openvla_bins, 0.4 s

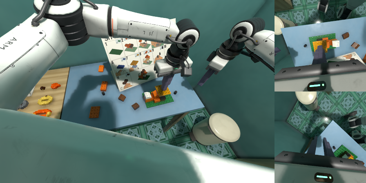R 347 -53 536, 0 55 84, -72 59 -38, 26. L 134 -20 501, 0 54 84, -97 21 -14, 0. Head 12 57. Camera 509, 0 -54 -84

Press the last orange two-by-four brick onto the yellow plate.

128 128 128 128 128 128 51 123 128 127 128 128 129 1 128 128
